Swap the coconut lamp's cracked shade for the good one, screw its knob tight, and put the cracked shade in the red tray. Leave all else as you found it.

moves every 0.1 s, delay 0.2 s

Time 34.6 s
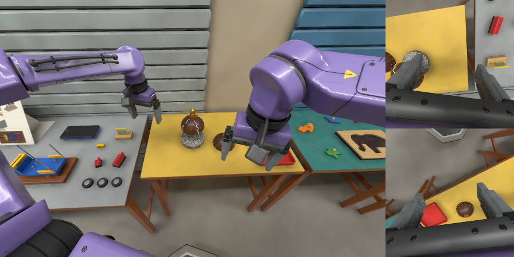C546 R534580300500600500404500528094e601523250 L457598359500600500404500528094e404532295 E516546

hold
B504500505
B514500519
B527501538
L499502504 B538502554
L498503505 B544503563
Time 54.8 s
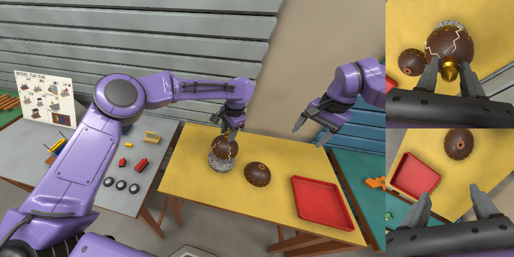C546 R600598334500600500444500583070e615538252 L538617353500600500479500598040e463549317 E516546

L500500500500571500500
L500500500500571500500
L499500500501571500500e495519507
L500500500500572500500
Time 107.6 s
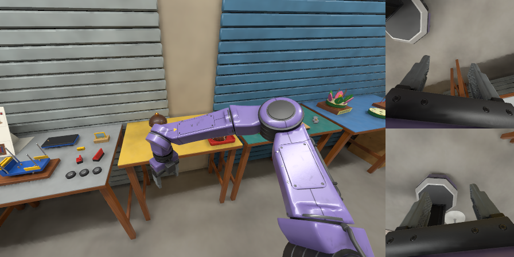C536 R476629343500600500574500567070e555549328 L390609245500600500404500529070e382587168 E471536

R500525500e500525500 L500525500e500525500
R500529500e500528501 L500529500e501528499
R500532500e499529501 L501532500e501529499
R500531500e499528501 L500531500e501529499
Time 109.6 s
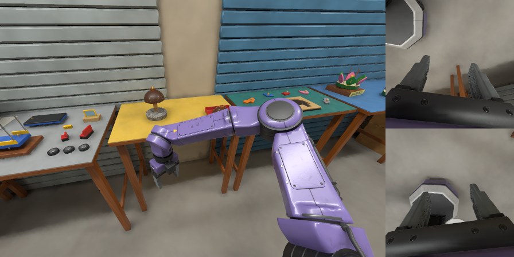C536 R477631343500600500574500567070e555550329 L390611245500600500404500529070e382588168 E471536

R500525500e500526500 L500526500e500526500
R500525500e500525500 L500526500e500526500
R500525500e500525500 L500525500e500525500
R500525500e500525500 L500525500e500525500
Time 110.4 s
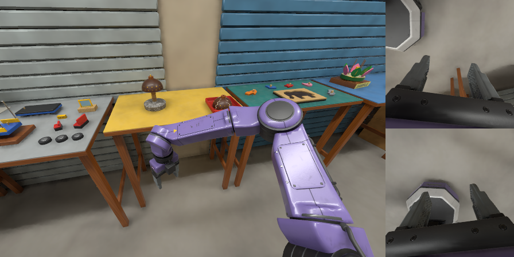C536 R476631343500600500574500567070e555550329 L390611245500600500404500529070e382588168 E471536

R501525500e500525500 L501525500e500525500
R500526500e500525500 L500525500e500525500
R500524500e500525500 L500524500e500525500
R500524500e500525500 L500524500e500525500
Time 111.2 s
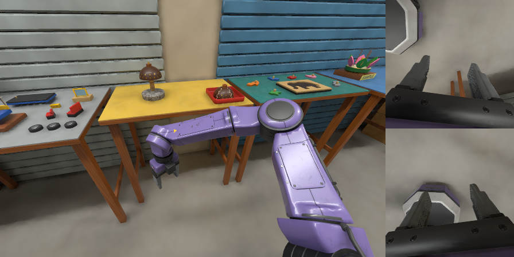C536 R477631343500600500574500567070e555550329 L390611245500600500404500529070e382588168 E471536

R500525500e500525500 L500525500e500525500
R500524500e500525500 L500524500e500525500
R500525500e500525500 L500524500e500525500
R500524500e500524499 L500523500e500524500
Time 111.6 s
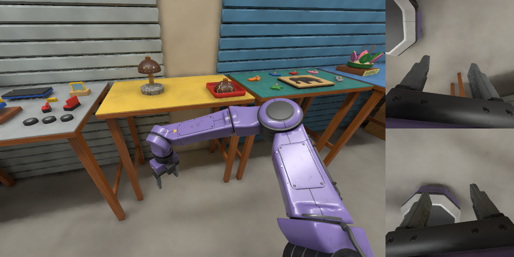C536 R477631343500600500574500567070e555550329 L390611245500600500404500529070e382588168 E471536

R500521500e501524499 L500521500e499523501
R500517500e501521498 L500518500e499521501
R500513499e501516499 L500513500e499516501
R500509500e500509499 L500509500
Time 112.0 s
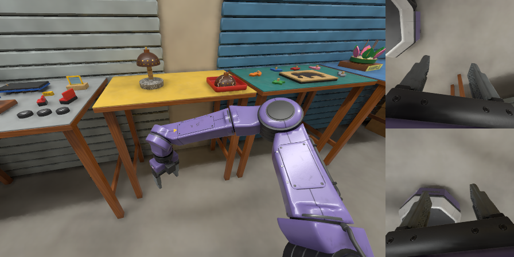C536 R477629343500600500574500567070e555549328 L390610245500600500404500529070e382587168 E471536

Re500505500
hold
hold
hold
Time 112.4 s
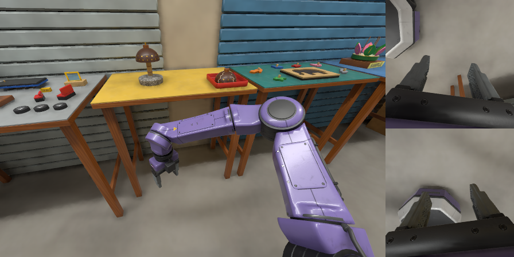C536 R476629343500600500574500567070e555549328 L390609245500600500404500529070e382587169 E471536

hold
R500503500 L500502499
R500506500e500506500 L500506499e500505499
R500511499e500510500 L500510500e500510499
R500515499e500516500 L501515500e500515500
R500519500e500519500 L500519501e500519501
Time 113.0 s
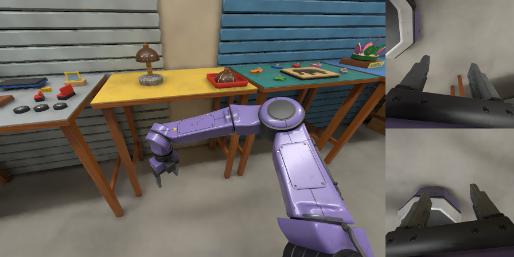C536 R476629343500600500574500567070e555550328 L390609245500600500404500529070e382588168 E471536

R501524500e500524500 L500524500e500524500
R501528500e500527500 L500529500e500528500
R500532500e500530501 L500533500e501531499
R500533500e499530501 L500533500e501531499
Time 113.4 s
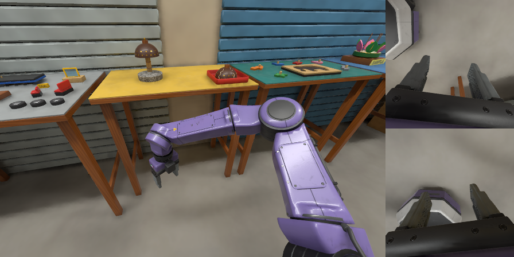C536 R477629343500600500574500567070e555550328 L390609245500600500404500529070e382588168 E471536

R500531500e499529501 L500530500e501529499
R500528500e500527500 L500527500e500527500
R500526500e500527500 L500526500e500526500
R500526500e500527500 L500527500e500527500
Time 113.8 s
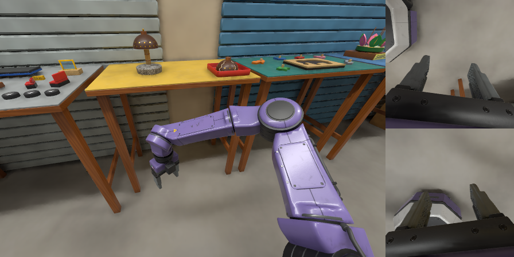C536 R477631343500600500574500567070e555551329 L390611245500600500404500529070e382589168 E471536

R500527500e500527500 L500528500e500527500
R500528500e500528500 L500528500e500528500
R500529500e500529500 L500529500e500529500
R500530500e500529500 L500529500e500529500
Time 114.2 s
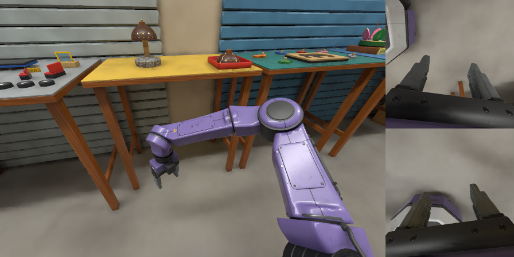C536 R477631343500600500574500567070e555551329 L390611245500600500404500529070e382589168 E471536

R500528500e500528500 L500528500e500528500
R500527500e500527500 L500526500e500527500
R500527500e500527500 L500527500e500527500
R500527500e500527500 L500527500e500527500
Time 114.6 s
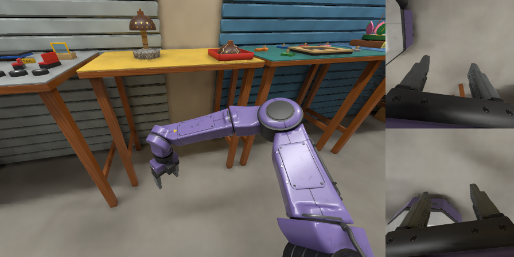C536 R477631343500600500574500567070e555551329 L390611245500600500404500529070e382589168 E471536

R500526500e500527500 L501527500e500527500
R500527500e500527500 L501527500e500527500
R500526500e500527500 L500526500e500527500
R500528500e500527500 L500527500e500527500
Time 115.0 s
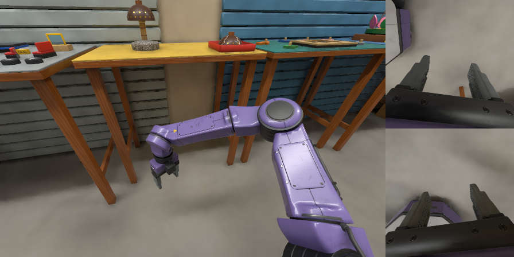C536 R476631343500600500574500567070e555551329 L390611245500600500404500529070e382589168 E471536

R500526500e500527500 L500526500e500527500
R500527500e500527500 L500527500e500527500
R500527500e500527500 L500527500e500527500
R500527500e500527500 L500527500e500527500
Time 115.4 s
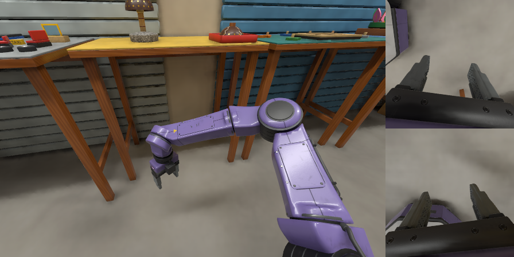C536 R476631343500600500574500567070e555551329 L390611245500600500404500529070e382589168 E471536

R500526500e500527500 L500526500e500527500
R500525500e500526500 L500526500e500526500
R500526500e500526500 L500526500e500526500
R500526500e500526500 L500526500e500526500
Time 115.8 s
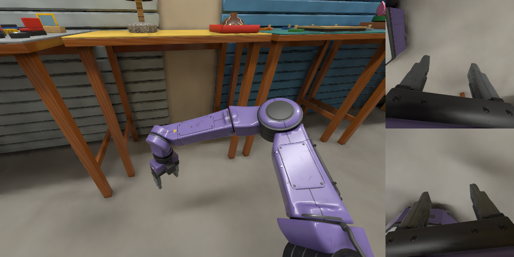C536 R476631343500600500574500567070e555550329 L390611245500600500404500529070e382588168 E471536

R501526500e500526500 L500525500e500526500
R501525500e500526500 L500525500e500525500
R500526500e500526500 L500526500e500526500
R500525500e500526500 L500525500e500526500
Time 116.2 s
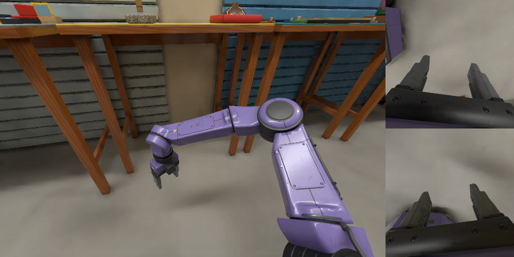C536 R477631343500600500574500567070e555551329 L390611245500600500404500529070e382589168 E471536

R500523500e500525499 L500523500e499524500
R500518500e501522499 L500518500e499521501
R500514500e501517499 L500514500e499516501
R500509500e500511500 L500509500e499510501
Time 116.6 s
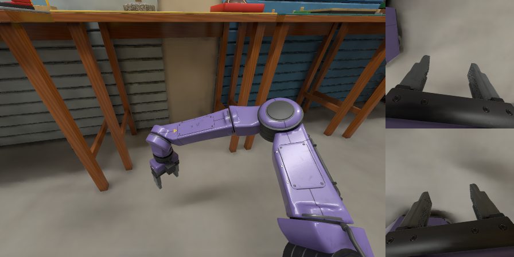C536 R477630343500600500574500567070e555550329 L390610245500600500404500529070e382588168 E471536

hold
hold
hold
hold
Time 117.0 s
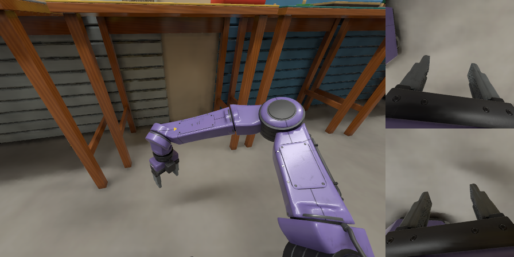C536 R477629343500600500574500567070e555549328 L390609245500600500404500529070e382587168 E471536

B500500503
B500500509
B500500517
B500500525
R499500500 L500500499 B500500533
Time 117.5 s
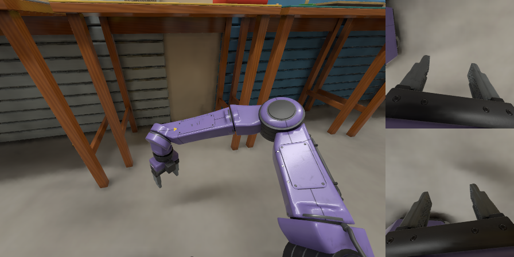C536 R477629343500600500574500567070e556549328 L390609245500600500404500529070e381587169 E471536

B500500541
B500500548
B500500554
B500500560
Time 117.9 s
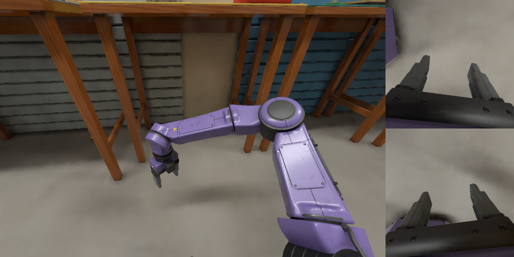C536 R476629343500600500574500567070e555549328 L390609245500600500404500529070e382587168 E471536

R499500499 L500500499 B500500565
B500500570
B500500575
B500500579
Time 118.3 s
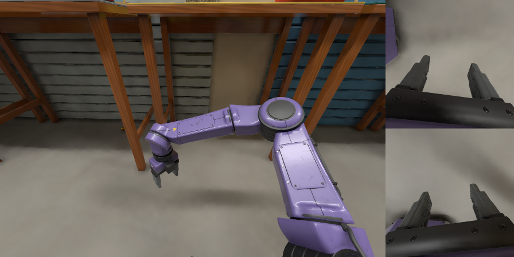C536 R476629343500600500574500567070e555549328 L390609245500600500404500529070e382587168 E471536

B500500582
B500500584
B500500586
B500500587
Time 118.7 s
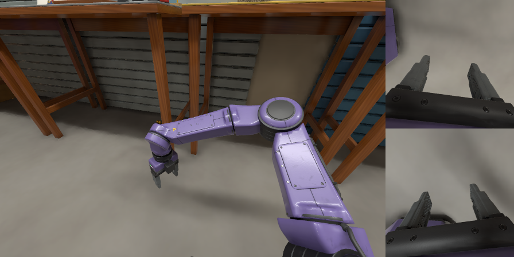C536 R476629343500600500574500567070e555549328 L390609245500600500404500529070e382588168 E471536

B500500587
B500500586
B500500585
B500500583
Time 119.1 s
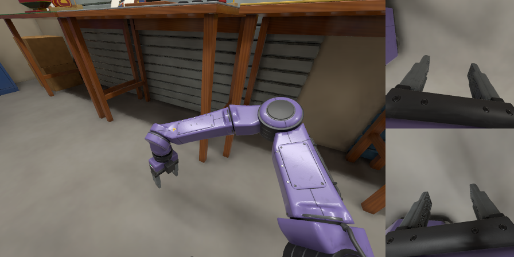C536 R476629343500600500574500567070e558549327 L390609245500600500404500529070e381588172 E471536

B500500581
B500500577
B500500573
B500500568
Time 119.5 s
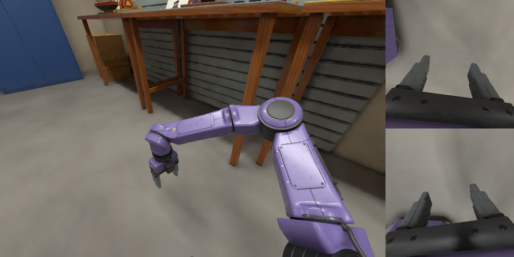C536 R476629343500600500574500567070e555549328 L390609245500600500404500529070e382588168 E471536

B500500563
B500500557
B500500550
B500500543
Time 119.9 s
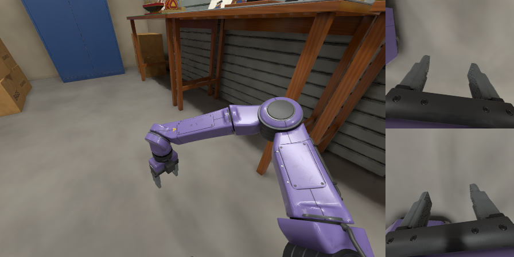C536 R476629343500600500574500567070e555549328 L390609245500600500404500529070e382588168 E471536

R501500501 L500500501 B500500536
B500500529
B500500521
B500500513
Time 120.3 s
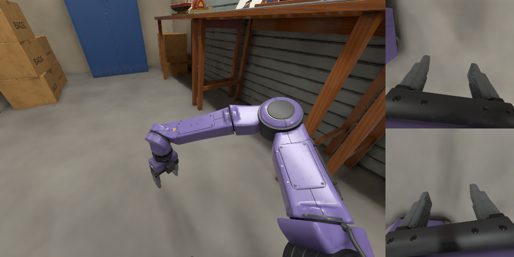C536 R476629343500600500574500567070e555549328 L390609245500600500404500529070e382587168 E471536

R501500500 L500500501
B502500500
B506500496
L500500500 B512500492
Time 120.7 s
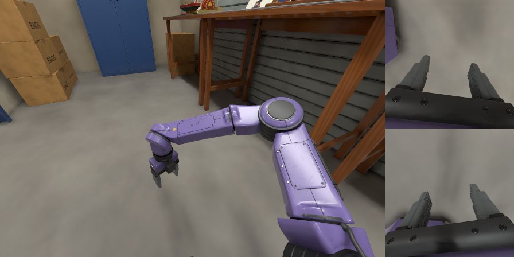C536 R476629343500600500574500567070e555549328 L390609245500600500404500529070e382587168 E471536

B517500489
B522500486
B526500483
B531500480
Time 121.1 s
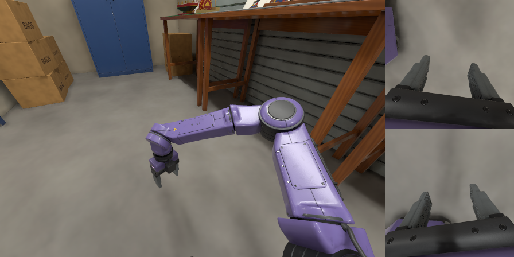C536 R477629343500600500574500567070e555549328 L390609245500600500404500529070e382587168 E471536

B536500477
L500500501 B541499475
R501500500 B545499472
B549499471
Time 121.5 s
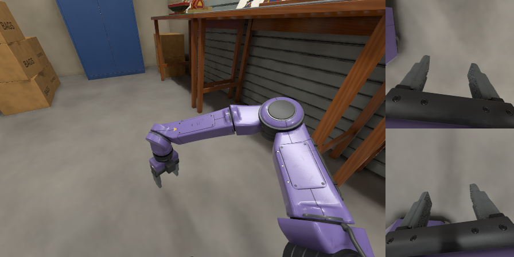C536 R477629343500600500574500567070e555549328 L390609245500600500404500529070e382587168 E471536

B552499469
B556498466
B559498463
B563498463
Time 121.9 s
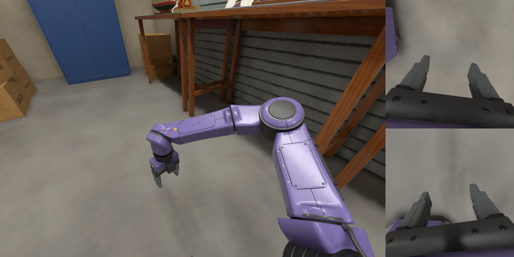C536 R477629343500600500574500567070e556549328 L390609245500600500404500529070e382587169 E471536

B566498462
B568498459
B570497457
B572497456
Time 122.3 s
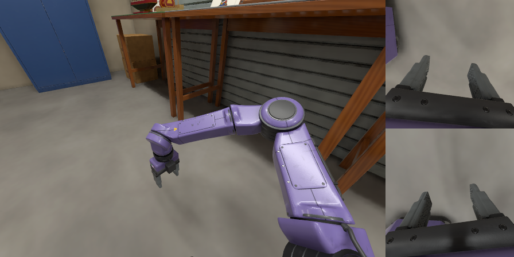C536 R477629343500600500574500567070e556549328 L390609245500600500404500529070e382587169 E471536

B575497456
B576497456
B577497455
B577497454
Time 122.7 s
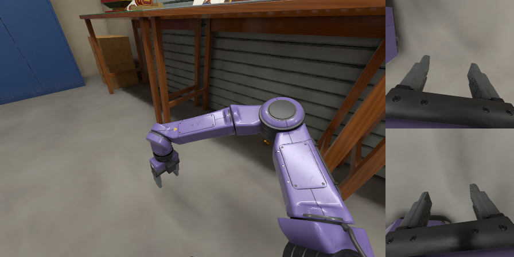C536 R477629343500600500574500567070e556549326 L390609245500600500404500529070e385587163 E471536

B578496454
B578496453
B578497455
B577497456
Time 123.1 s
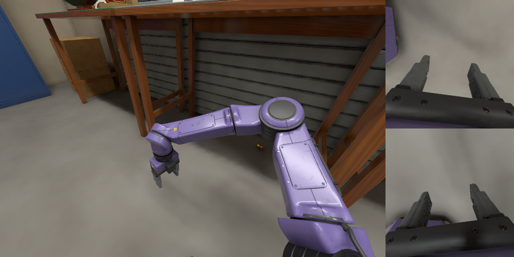C536 R477629343500600500574500567070e556549328 L390609245500600500404500529070e382587168 E471536

B577497455
B575496454
B574497456
B572497458
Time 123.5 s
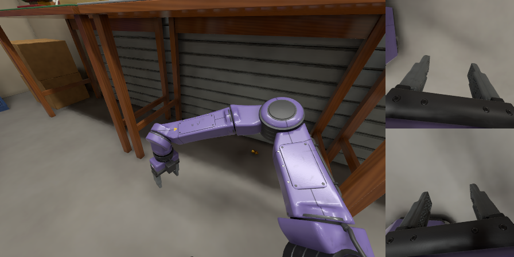C536 R477629343500600500574500567070e556549328 L390609245500600500404500529070e382587168 E471536

B570497460
B567497460
B564497463
B562498465
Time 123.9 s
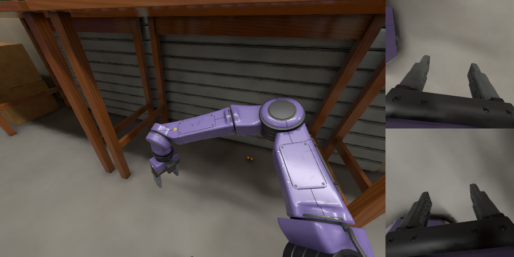C536 R477629343500600500574500567070e556549328 L390609245500600500404500529070e382587168 E471536

B559498466
B555498468
B551498469
B547498473
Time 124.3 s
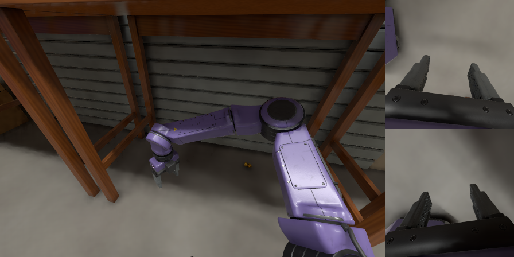C536 R477629343500600500574500567070e556549328 L390609245500600500404500529070e382587168 E471536

B543498475
B539499478
B535499482
R499500500 L500500499 B530499484
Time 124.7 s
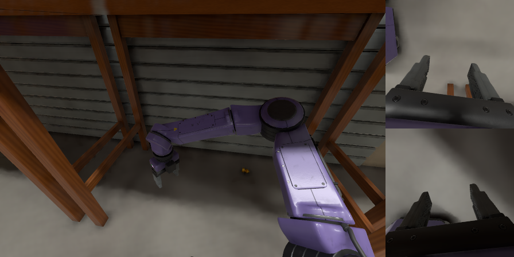C536 R477629343500600500574500567070e556549327 L390609245500600500404500529070e383587166 E471536

B525499485
B520499489
B515499491
B510499494
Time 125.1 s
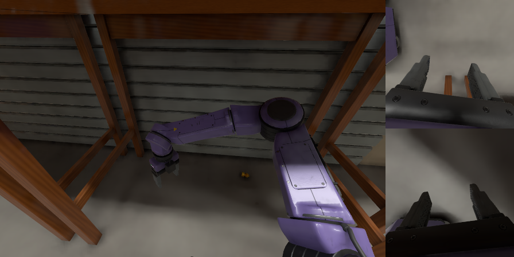C536 R477629343500600500574500567070e555549328 L390609245500600500404500529070e382587168 E471536

B505499496
hold
hold
R511502504500507500500 B500500500
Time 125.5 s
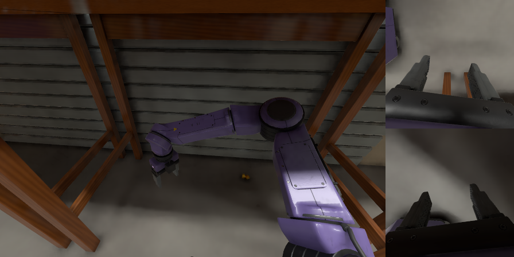C536 R477629343500600500574500567070e555549328 L390609245500600500404500529070e382587168 E471536

R524504509500516500500
R541507517500527500500
R552509522500536500500
R560511525500541500500
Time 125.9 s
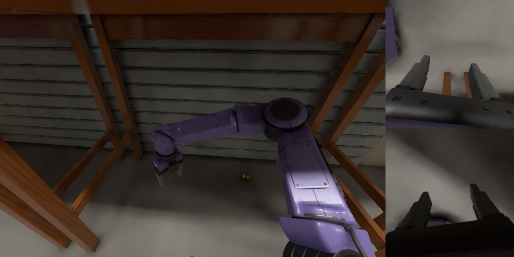C536 R483630345500600500583500556070e561550328 L390609245500600500404500529070e382587168 E471536

R564512525500543500500
R565511525500544500500
R566512525500544499500
R566512526500544499500
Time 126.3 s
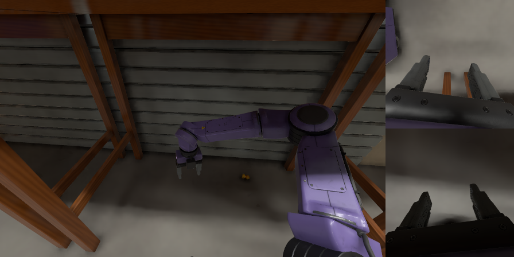C536 R504634354499600500599501511070e579553325 L390609245500600500404500529070e382587168 E471536

R566512526500544499500
R566512526500545499500
R565511526500545499500
R566512526500545499500
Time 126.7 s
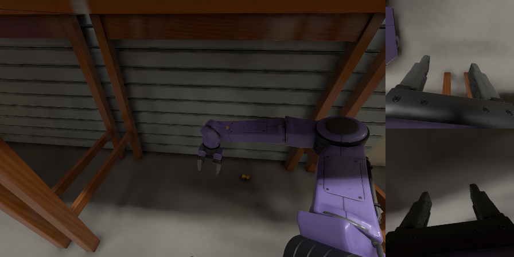C536 R525638362499600500592501460070e594560319 L390609245500600500404500529070e382587168 E471536

R566512527500544499500
R566513526500544499500
R564514526500543499500
R562518524500543499500
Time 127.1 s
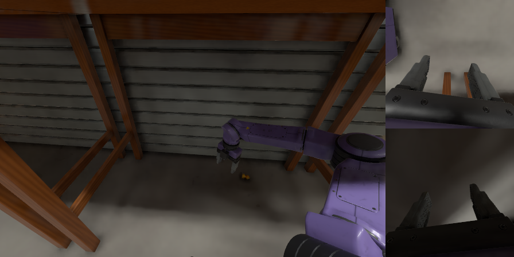C536 R547642371499600500560501420070e604567312 L390609245500600500404500529070e382587168 E471536

R558522523500541499500
R555527522500539499500
R550530520500537499500
R544531518500534499500
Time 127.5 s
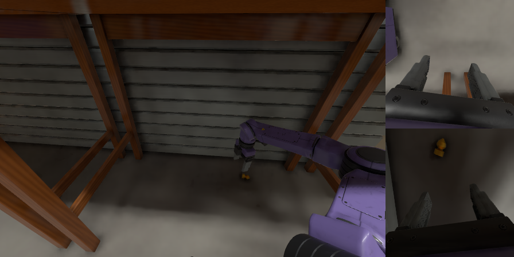C536 R567649379499600500516500401070e609573309 L390609245500600500404500529070e382587168 E471536

R538529515500530499500
R529523512501523500500
R521516509501516500500
R512509505501509500500
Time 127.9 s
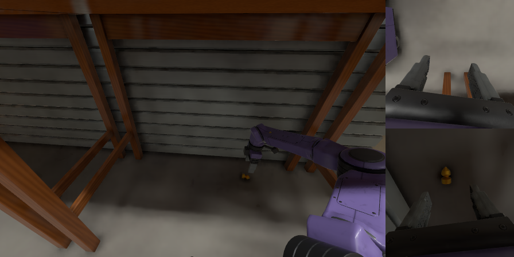C536 R580659384500600499480499402070e607574311 L390609245500600500404500529070e382587168 E471536

hold
hold
hold
R497505501501500505497
